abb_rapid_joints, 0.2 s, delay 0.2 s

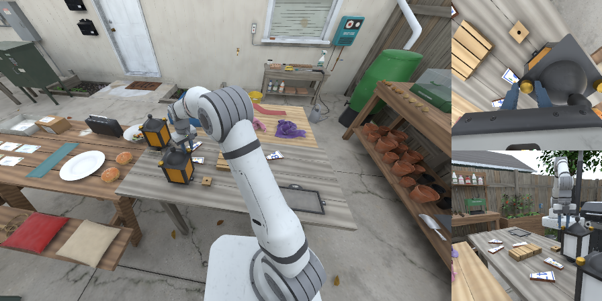R joints -39 39 83 0 58 -6, 538 389 201, 0 0 -100, -71 70 0, 31. Torso joints 577. Base. Camera 4 156 760, 69 5 -72, 7 -100 0
MoveAbsJ [-39.2,38.7,82.8,0.0,58.2,-6.1], vmax, fine, tool0;
g_MoveTo 30.6;
Set_torso [577.2];
Set_base [0.0,0.0,0.0];

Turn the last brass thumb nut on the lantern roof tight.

MoveAbsJ [-39.3,38.8,82.7,-0.3,58.2,-58.0], vmax, fine, tool0;
Set_base [0.1,0.0,0.0];
